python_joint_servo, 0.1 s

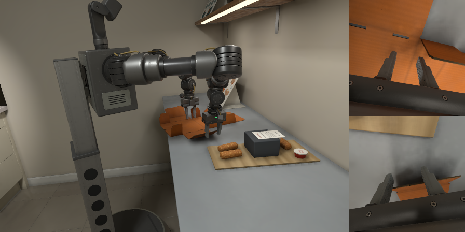R joints 94 44 -115 112 -59 -3 73, 474 -264 44, 2 17 -99, -99 13 0, 56. L joints 92 8 -115 82 -61 7 68, 552 74 32, -1 -8 -100, 99 -13 0, 41. Torso joints 781. Base. Camera -137 -1092 490, 42 85 -31, 88 -46 -8
right.servo_j([1.643, 0.764, -2.008, 1.952, -1.026, -0.045, 1.275])
right.gripper.move(0.056)
left.servo_j([1.612, 0.147, -2.012, 1.434, -1.066, 0.128, 1.180])
left.gripper.move(0.041)
torso.move(0.781)
base.move(0.000, 0.000, 0.000)

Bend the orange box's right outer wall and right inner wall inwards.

right.servo_j([1.607, 0.751, -2.011, 1.932, -1.006, -0.071, 1.267])
right.gripper.move(0.070)
left.servo_j([1.595, 0.146, -2.018, 1.424, -1.056, 0.118, 1.171])
left.gripper.move(0.073)
